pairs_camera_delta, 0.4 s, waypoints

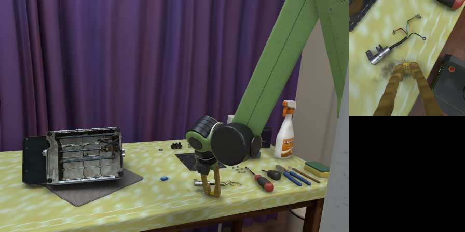R 124 245 945, 17 77 62, 88 16 -44, 14. Camera 461, 6 -97 -22

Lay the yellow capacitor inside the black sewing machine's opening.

position x=-25 y=-51 z=-15 rotation rx=-1.6 ry=-2.6 rz=-1.3 grip=-14
